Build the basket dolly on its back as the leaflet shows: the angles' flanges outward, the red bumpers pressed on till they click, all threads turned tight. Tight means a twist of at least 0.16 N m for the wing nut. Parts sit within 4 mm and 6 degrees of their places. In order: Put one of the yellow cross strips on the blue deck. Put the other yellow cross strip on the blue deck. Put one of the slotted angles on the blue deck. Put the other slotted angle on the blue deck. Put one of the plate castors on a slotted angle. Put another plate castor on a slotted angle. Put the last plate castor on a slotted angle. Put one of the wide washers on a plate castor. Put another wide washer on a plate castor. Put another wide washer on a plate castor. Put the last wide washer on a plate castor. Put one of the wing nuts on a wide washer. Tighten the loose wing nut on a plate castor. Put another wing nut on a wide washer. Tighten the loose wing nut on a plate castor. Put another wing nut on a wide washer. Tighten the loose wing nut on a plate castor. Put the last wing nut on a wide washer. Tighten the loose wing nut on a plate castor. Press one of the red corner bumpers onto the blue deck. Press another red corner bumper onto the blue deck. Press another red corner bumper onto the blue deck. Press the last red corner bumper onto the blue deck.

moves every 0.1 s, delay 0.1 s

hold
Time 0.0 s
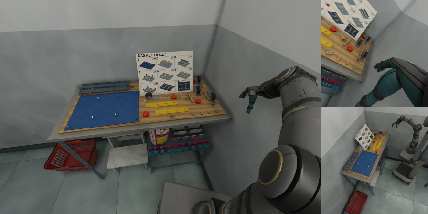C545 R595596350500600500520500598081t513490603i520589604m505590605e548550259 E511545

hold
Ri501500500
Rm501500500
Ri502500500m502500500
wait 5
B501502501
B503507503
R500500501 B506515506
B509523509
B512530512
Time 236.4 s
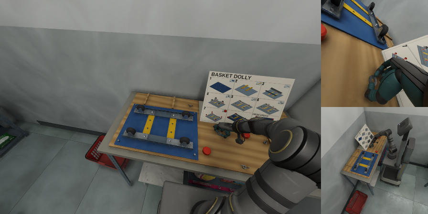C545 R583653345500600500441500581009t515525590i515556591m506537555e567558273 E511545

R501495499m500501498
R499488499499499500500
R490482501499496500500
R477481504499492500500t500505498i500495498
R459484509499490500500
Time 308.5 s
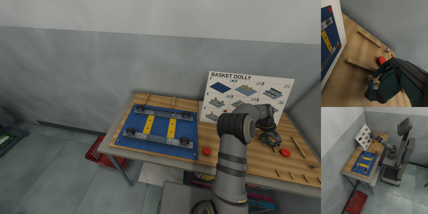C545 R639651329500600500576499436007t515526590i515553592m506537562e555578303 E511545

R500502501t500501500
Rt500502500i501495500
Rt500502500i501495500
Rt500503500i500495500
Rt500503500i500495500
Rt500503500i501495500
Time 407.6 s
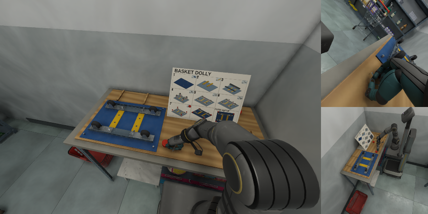C545 R515651322500600500401500515004t515526590i515549592m505537558e536551264 E511545

R501494500
R500487501499499501500m500500498
R501474502500497500500
R501464505500494500500
R499457510500487500500m500501498
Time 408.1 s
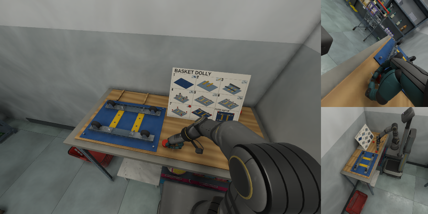C545 R515647322500600500401500513004t515526591i516549592m505537555e539550262 E511545

R496457515500482500500
R494465517500479499500
R494476515500480499500
R497487509500486500500
hold
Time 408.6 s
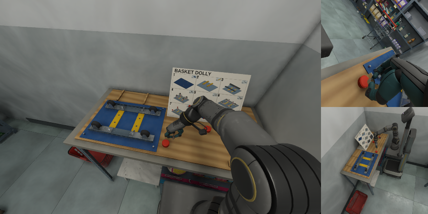C545 R513630328501600501401501488005t515526591i516549592m505538553e537550263 E511545

hold
hold
R501500501500500500500
B500506500
B500515500
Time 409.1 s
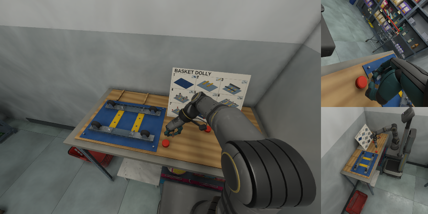C545 R513629329500600500402501482005t515526591i516549592m505538553e535551265 E511545

B500526500
B500536500
B500546500
B500554500
B500560500
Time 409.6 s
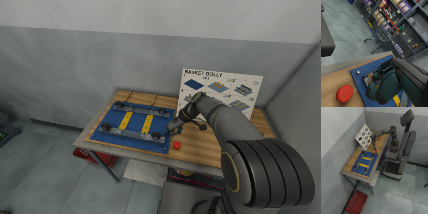C545 R513629329500600501402500482005t515526591i516549592m505538553e538551264 E511545

R499500500 B500564500
B500567500
B500568500
B500568500
B500565500
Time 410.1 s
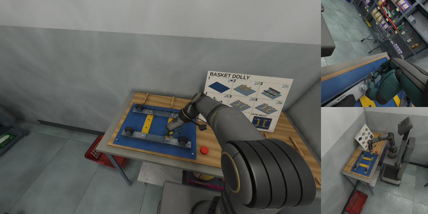C545 R513629329501600501402501482005t515526591i516549592m505538553e539551264 E511545

B500561500
B500554500
B500547501
B500538501
B500529500
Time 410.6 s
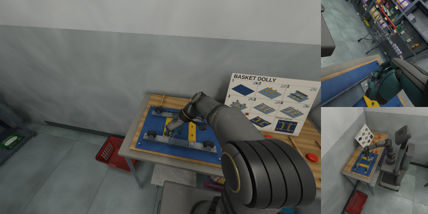C545 R513629329501600501402501482005t515526591i516549592m505538553e538551264 E511545

B500518499
B500508500
hold
hold
hold
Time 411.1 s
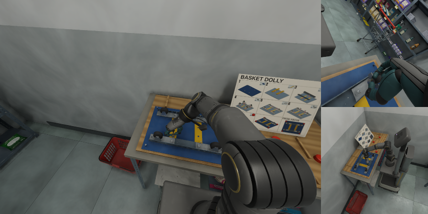C545 R513629329500600501402501482005t515526591i516549592m505538553e535551265 E511545

hold
R504505504500496500500
R506511507500492500500
R503517509500490500500
R497519508500490499500
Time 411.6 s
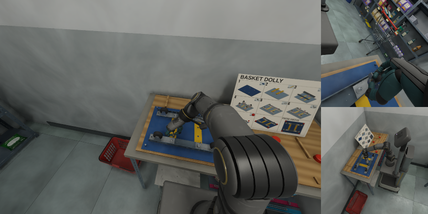C545 R514631330501600501403501476005t515526591i516549592m505538553e533552267 E511545

R496521505500493499500
R498520503501496500500
R500514501
R501507500
hold
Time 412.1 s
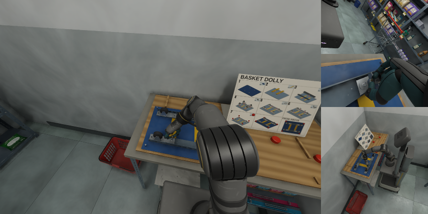C545 R513640332501600501405501468005t515526591i516549592m505538553e527555274 E511545

hold
hold
R501502501499500499500t501505498i500494497
R501506501497500499500
R501508501
R500508500498500500500
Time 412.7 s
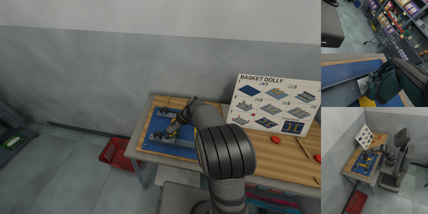C545 R513641332502600500405502468005t515526591i515549592m505538553e527556276 E511545

R501508500
R501507500
R501506500
R501505500500504500500
R501503501500522500500
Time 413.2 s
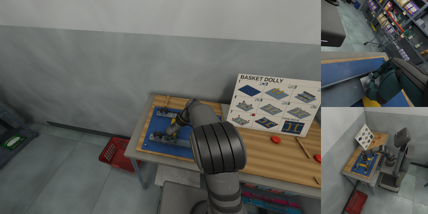C545 R513644332502600498405501468005t515526591i515549592m505538553e525558278 E511545

R502501501500540500500e513487476
R502501501500536500500
R502501501499520500500
hold
hold
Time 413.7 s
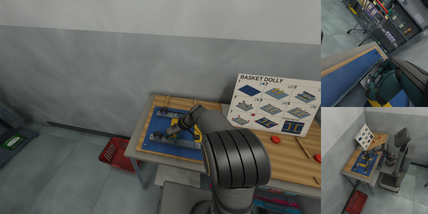C545 R513645332501600498400501506005t514526591i515549592m505538553e529554271 E511545

hold
Rt501503499i501497499
Rt501500500i500499500
Rt500499500i500501500
Rt500498500i500502500
Rt500497500i500503500
Rt499496500i499504500
Rt499492500i498510500m500499504
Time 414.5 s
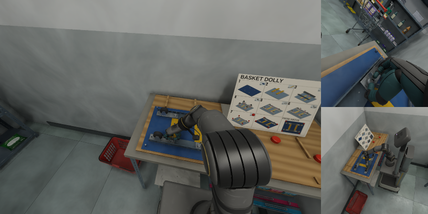C545 R513645332501600497400502508009t515523590i515551592m505538553e529554271 E511545

Rt499495500m500500505
Rm500500505
Rm500500505
R501499499500504498500m500500504
R502497498501511495500m500499504
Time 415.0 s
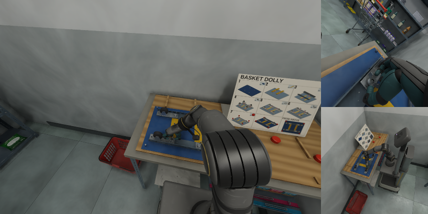C545 R513645332501600497400502508019t514517590i514560592m505537559e529554271 E511545

R504496497501517493500m500500502
R505496497500520492500m500500501
R507497501500517493500
R510498508
R515499511
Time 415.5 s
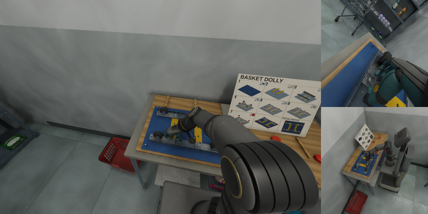C545 R515644332511599496406512532019t513517590i514560592m505537562e535551264 E511545

R518500508
R519500500
R517500491
R512499485
R504499481
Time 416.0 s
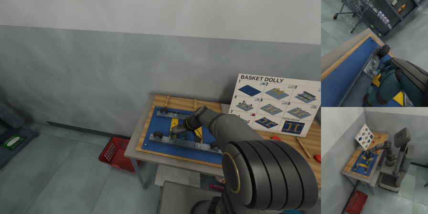C545 R522644332512599496406512533020t513517590i513563592m505537562e536551264 E511545

R497495485
R493488494i501496499
R489486500
R486491500
R485501499t500501500
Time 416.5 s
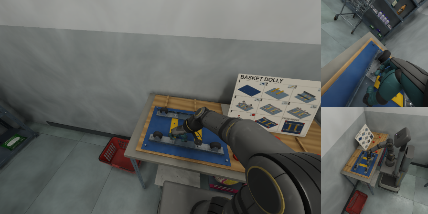C545 R520640329512599496406512533018t513517590i514559591m505537562e543549259 E511545

R487511500i499501500
R490513504
R494509511
R501503515i500501500
R508501515
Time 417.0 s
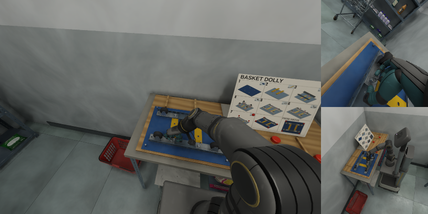C545 R515644330512599496406512533017t513518590i514560591m505537562e538550261 E511545

R514500512
R518500506
R519500499
R518500491
R513499485i500497500
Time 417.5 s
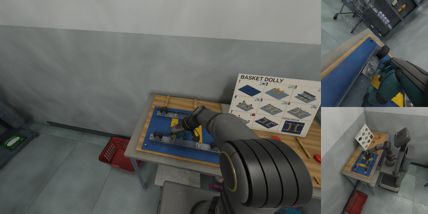C545 R521644333512599496406512532019t513518590i514563592m505537562e535551265 E511545

R505499482
R498495485i500496499
R493488494i500496499
R489486500
R485491500i500498499
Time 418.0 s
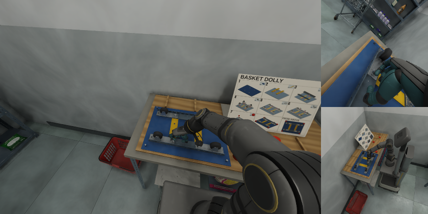C545 R521642328512599496406512533017t514518590i514560591m505537562e542549259 E511545

R485501499
R487511499i500501500
R491513503
R495509511i500502501
R501503515e477504514
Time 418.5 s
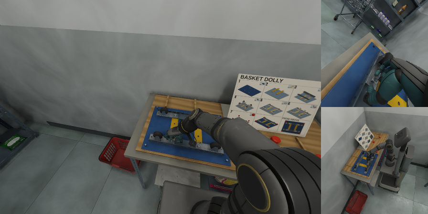C545 R515644329512599496406512533017t513518590i514560591m505537562e540550260 E511545

R507501516e480504513
R513499511
R519500506
R520500499
R518500492i499498499
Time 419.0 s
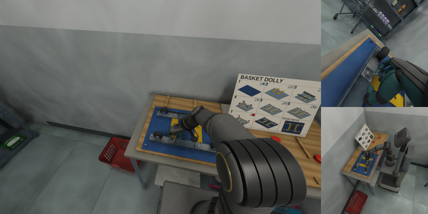C545 R519644334512599496406512532019t513518590i514563592m505537562e534551265 E511545

R513499485
R505499481i500496499
R498495485
R493488494i500496499
R490487500i500496499
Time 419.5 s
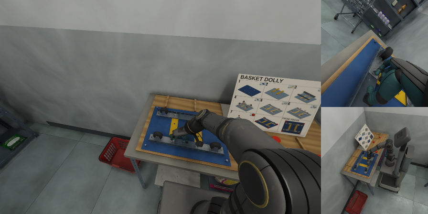C545 R522643328512599496406512533018t514518590i514561592m505537562e541550260 E511545

R485491500
R485501499i500500499
R487510499i499502500
R491513500
R496509501
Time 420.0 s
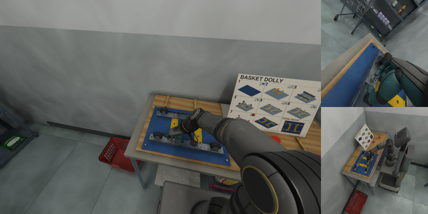C545 R516643328512599496406512533017t513518590i514560591m505537562e541549259 E511545

Ri500501500
hold
hold
R500500507
R500500513
R504500517
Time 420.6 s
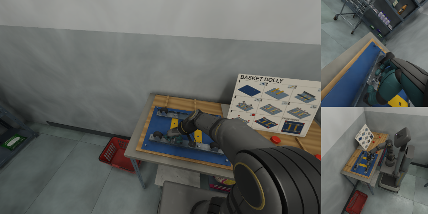C545 R515644329512599496406512533018t513518590i514561591m505537562e538550261 E511545

R510500514
R516499509
R520499503
R519500495
R516500488i500497500
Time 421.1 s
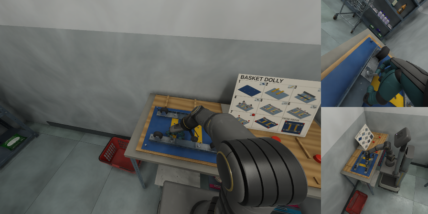C545 R519644334512599496406512532019t513518590i514563591m505537562e534551265 E511545

R509500483
R501498482i500495500
R495492489
R491486498
R487488500i500497499
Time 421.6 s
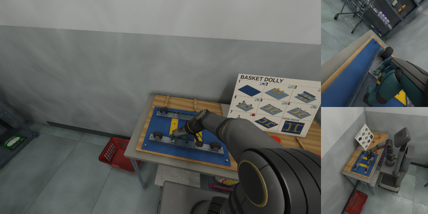C545 R522644328512599496406512533018t514518590i514561592m505537562e541550260 E511545

R485495499
R486506499i500501500
R489513501i500502500
R493512507
R497506513
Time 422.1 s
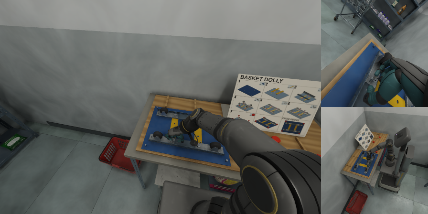C545 R516643328512599496406512533017t513518590i514559591m505537562e540550260 E511545

R504501516i500501500e479505513
R510500514
R516500509
R520500504
R520500495
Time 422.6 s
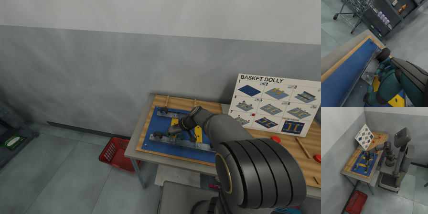C545 R518644334512599496406512532018t513518590i514562592m505537562e533551265 E511545

R516500488i499497500
R509499483
R501498482i500496499
R495492489i500496499
R491486497i500496499
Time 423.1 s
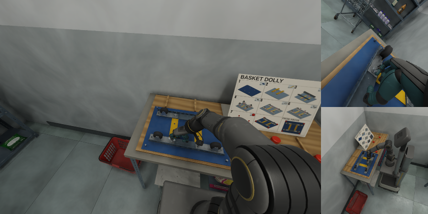C545 R523644329512599496406512533019t513518590i513562592m505537562e539550261 E511545

R488488500i500497499
R485495499
R485506499i500501500
R488513501i499502500
R493512508i500502500
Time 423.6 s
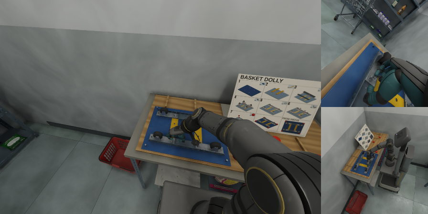C545 R517642328512599496406512533017t513518590i514559591m505537562e542549259 E511545

R498506514
R504501516
R510500514
R516500508
R520500503
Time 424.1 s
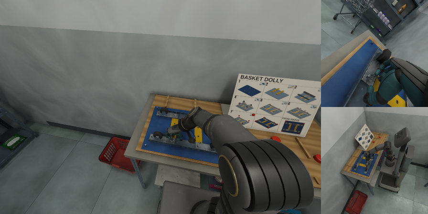C545 R516645333512599496406512532018t513518590i514561591m505537562e534551265 E511545

R519500495i499499500
R516500488i499498500
R509499483i500497500
R502498482i500496500
R495492489i500495499
